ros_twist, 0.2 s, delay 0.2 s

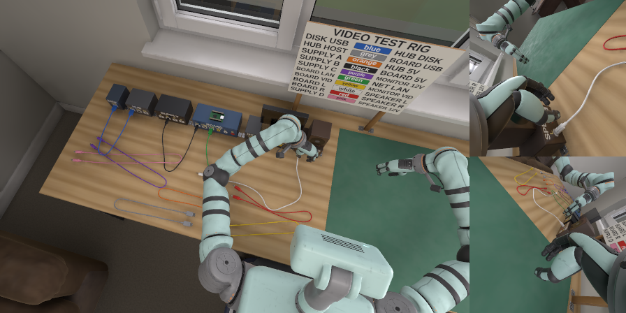R 606 -262 852, 6 0 -100, 0 100 0, 24, tips 13 22 104, 20 58 105, 6 57 105. L 596 38 850, 6 0 -100, 2 100 0, 20, tips 13 -23 105, 20 -56 105, 5 -56 106. Base. Camera 165 187 1792, 36 10 -93, 25 -97 -1

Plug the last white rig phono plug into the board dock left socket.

right_twist: {linear: {x: 0.000, y: 0.005, z: 0.002}, angular: {x: 0.00, y: 0.00, z: 0.00}}
right_gripper: {position: 0.024}
right_thumb: {thumb_x: 0.000, thumb_y: 0.000, thumb_z: 0.000}
right_index: {index_x: 0.000, index_y: 0.000, index_z: 0.000}
right_middle: {middle_x: 0.000, middle_y: 0.000, middle_z: 0.000}
left_twist: {linear: {x: -0.002, y: 0.004, z: -0.002}, angular: {x: 0.00, y: 0.00, z: 0.00}}
left_gripper: {position: 0.021}
left_thumb: {thumb_x: 0.000, thumb_y: 0.000, thumb_z: 0.000}
left_index: {index_x: 0.000, index_y: 0.000, index_z: 0.000}
left_middle: {middle_x: 0.000, middle_y: 0.000, middle_z: 0.000}
cmd_vel: {linear: {x: 0.000, y: 0.127}, angular: {z: -0.02}}
